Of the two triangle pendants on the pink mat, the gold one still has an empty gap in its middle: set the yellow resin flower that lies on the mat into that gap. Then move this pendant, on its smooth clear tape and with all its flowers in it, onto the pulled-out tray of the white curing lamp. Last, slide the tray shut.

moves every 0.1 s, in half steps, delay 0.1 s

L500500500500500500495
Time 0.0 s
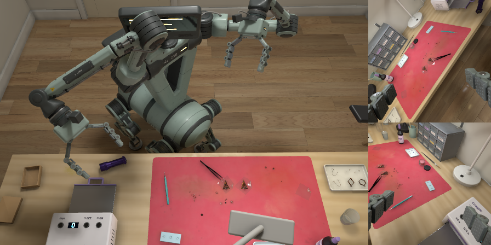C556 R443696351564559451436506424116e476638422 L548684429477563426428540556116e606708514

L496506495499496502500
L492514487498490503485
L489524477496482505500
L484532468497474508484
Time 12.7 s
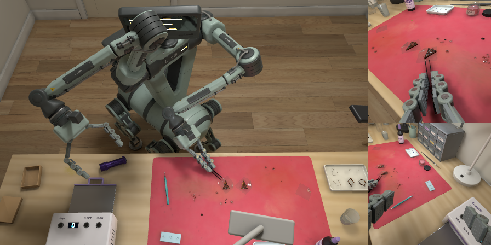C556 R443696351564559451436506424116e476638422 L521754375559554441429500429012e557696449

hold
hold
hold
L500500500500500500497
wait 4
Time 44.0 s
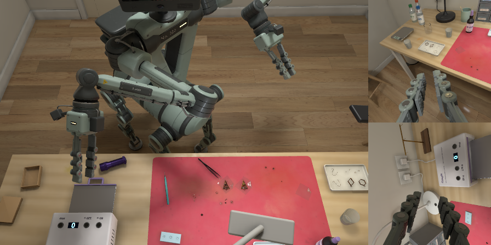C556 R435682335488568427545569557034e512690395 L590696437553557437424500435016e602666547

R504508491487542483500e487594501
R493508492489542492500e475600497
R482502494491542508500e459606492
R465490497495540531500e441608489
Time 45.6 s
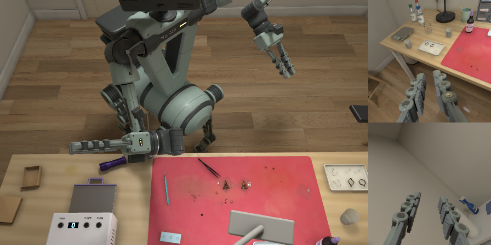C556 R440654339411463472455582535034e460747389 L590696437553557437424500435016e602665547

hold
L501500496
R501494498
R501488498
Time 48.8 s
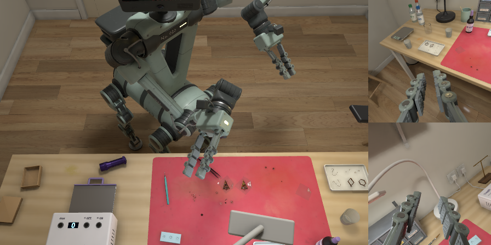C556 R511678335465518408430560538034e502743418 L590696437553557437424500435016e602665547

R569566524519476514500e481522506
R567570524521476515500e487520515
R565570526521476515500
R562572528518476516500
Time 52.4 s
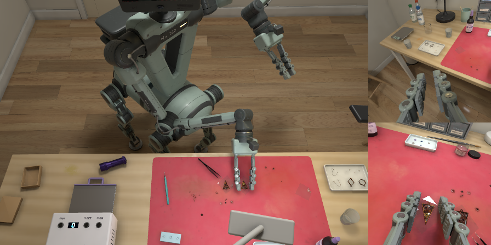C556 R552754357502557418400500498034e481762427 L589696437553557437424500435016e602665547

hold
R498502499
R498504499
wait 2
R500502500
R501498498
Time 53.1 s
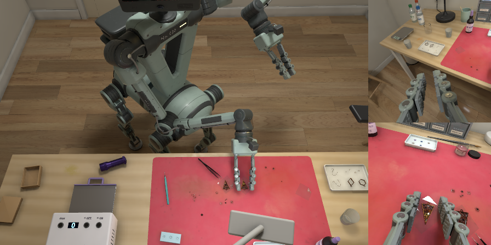C556 R552754357502557418400500498034e480762427 L589696437553557437424500435016e602665547

hold
hold
R500500500501500498488
hold
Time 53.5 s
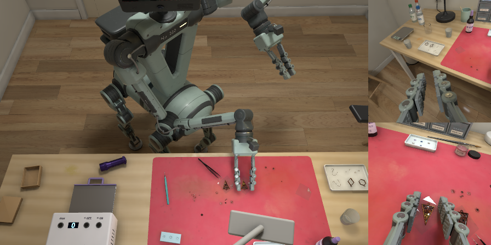C556 R552754357502557418400500498034e481762427 L589696437553557437424500435016e602665547

hold
hold
hold
hold
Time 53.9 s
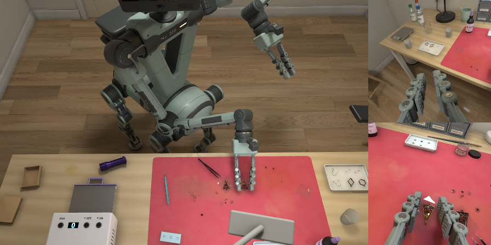C556 R552754357502558418400500498027e481762427 L589696437553557437424500435016e602665547

hold
hold
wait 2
R500490500
R500480500
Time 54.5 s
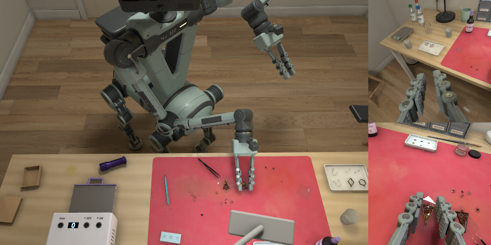C556 R552754357502558418400500498024e481762427 L589696437553557437424500435016e602665547

R500476500e505494489
R500478500
R498486499
hold
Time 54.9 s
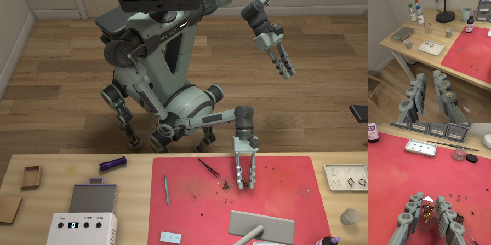C556 R552749357502558418400500498024e482761426 L589696437553557437424500435016e602665547

R500500500
hold
R498500499
R487496498
R471492496
R453490493499502502500e478512509
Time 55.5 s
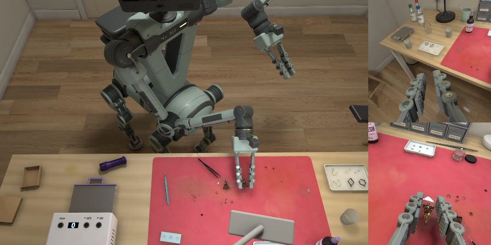C556 R551749356502558418400500498024e482761425 L590696437553557437424500435016e602665547

R441486489499504502500e475514514
R428484487500506500500e472516514
R417484484500508500500e471518519
R413488483500508500500e472516522
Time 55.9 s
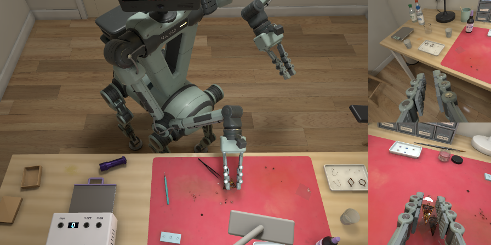C556 R538745354500557418400500500024e476764428 L590696437553557437424500435016e602665547

R413490483500510500500e473514520
R413494483499512502500e478512523
R412494485499514502500e481512523
R411496487499516502500e482510521
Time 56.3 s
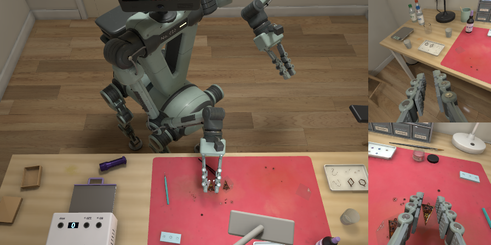C556 R517743350494557418400500507024e469768434 L589696437553557437424500435016e602665547

R411498487500518500500e481508516
R411498487500518500500e489506522
R409498488500518503500e494504525
R411500489500520503500e486506512
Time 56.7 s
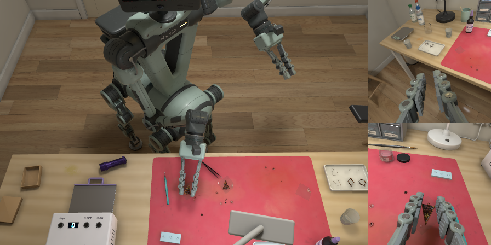C556 R497742347484558420402501520024e466769439 L589696437553557437424500435016e602665547

R411500489500520500500
R408500490500520500500
R409500493499522502500
R412500492499522502500e494502505
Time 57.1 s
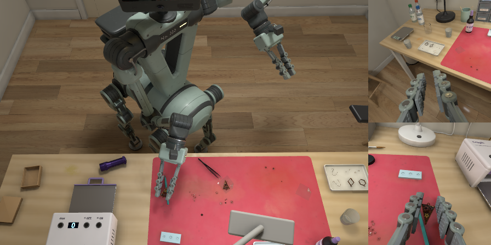C556 R479742345474558423405500532024e462770439 L589696437553557437424500435016e602665547

R412500492500522500500e507500510
R409500495500522500500
R410500498499522502500
R410504498499524502500
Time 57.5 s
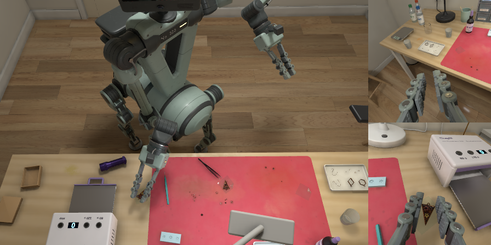C556 R460742343462558428412501547024e461771440 L590696437553557437424500435016e602665547

R411504497500524500500
R410506498502522501500
R411508499502520501500e470502490
R414512502500520500500e468504496
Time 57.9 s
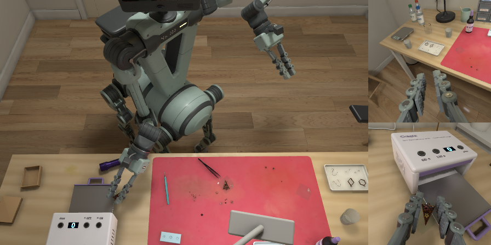C556 R439743343450558435421500561024e457771438 L590696437553557437424500435016e602665547

R419514503500520500500e473504500
R430514504499516502500e478504503
R443514503499512502500e482502504
R458512504500510500500e486502502
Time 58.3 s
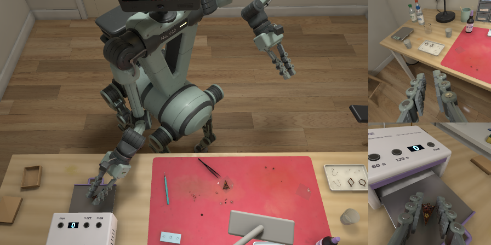C556 R422746343442557442430500571024e450772438 L589696437553557437424500435016e602665547

R470508503500506500500e492500501
R484502501500504500500e496500502
hold
hold
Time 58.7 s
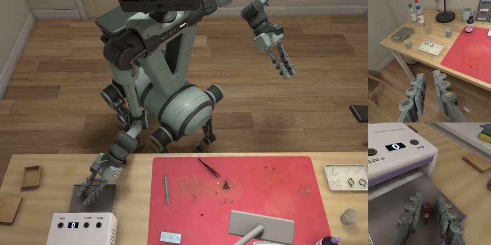C556 R415748344439558446434500575024e448772438 L589696437553557437424500435016e602665547

hold
R504510495
R506518492
R504518495
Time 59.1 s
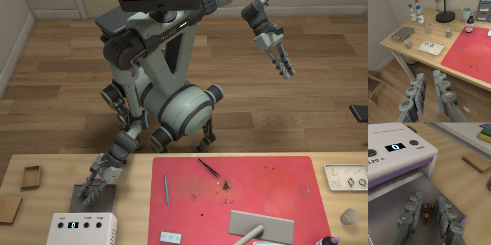C556 R415749343439558446434500575024e449772438 L589696437553557437424500435016e602665547

R503512500
hold
R500502500
hold
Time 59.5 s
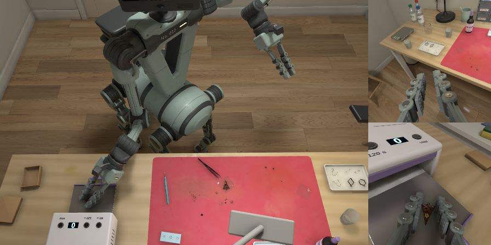C556 R416751343439557446434500575024e449772440 L589696437553557437424500435016e602665547

hold
R500502500500500500508
hold
hold
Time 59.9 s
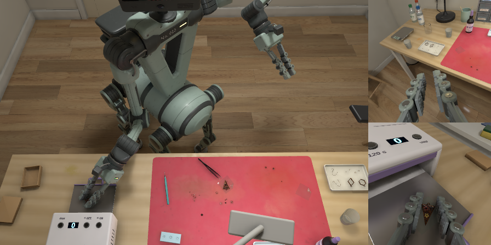C556 R416751343439557446434500575024e449772440 L590696437553557437424500435016e602665547

hold
hold
hold
hold
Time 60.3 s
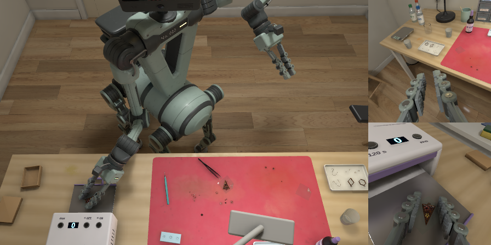C556 R416752343439557446434500575032e449772440 L590696437553557437424500435016e602665547

hold
R502486504
R508472509500500500492
R517472517499506502500
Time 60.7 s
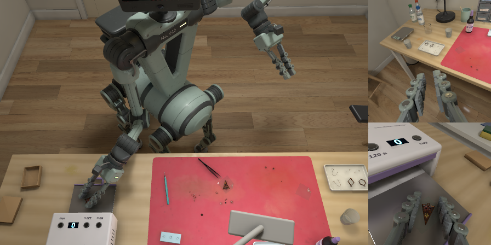C556 R417749344439557446434500575032e450772439 L589696437553557437424500435016e602665547

R526484529496516505476e520500503
R540494547497524508500e530500520
R551496559496528509472e536498529
R554500562494526508500e523498529
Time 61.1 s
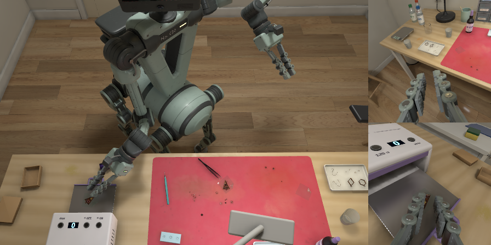C556 R423746351430554453444500583011e454772440 L589696437553557437424500435016e602665547

R552504558496520505500e498502523
R543508546e481504516
R531510535500504500500e487502518
R517508520e498502513
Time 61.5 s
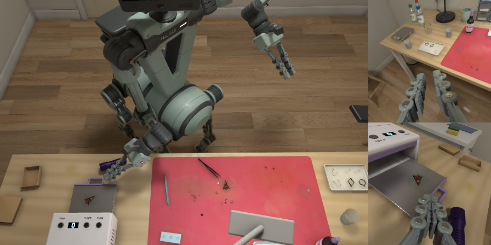C556 R434747363423550460454500589000e455772446 L590696437553557437424500435016e602665547

hold
R500500500
hold
R498502499
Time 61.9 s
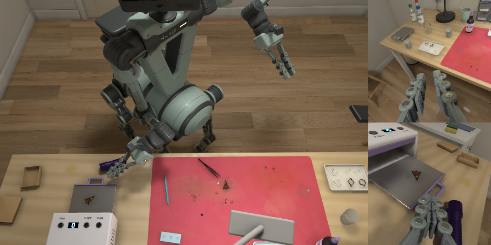C556 R435748365423550460454500589000e455772448 L589696437553557437424500435016e602665547

R495512496
R492522494
R493520490500498500500
R496512485500494500500
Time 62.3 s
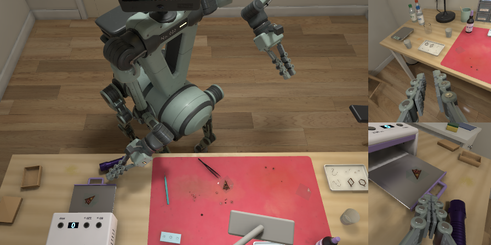C556 R434751364423550460454500589000e454772449 L589696437553557437424500435016e602665547

R497504483500494500500
R499500482500492500500
R498500479500488500500
R498500479501486498500e499500504
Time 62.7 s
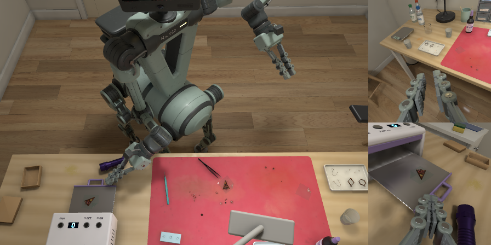C556 R433752360425550456449500586000e452773449 L589696437553557437424500435016e602665547

R498500479501484498500e502500507
R498500476501482498500e503500510
R497500473500482500500e495500506
R497500473500480500500
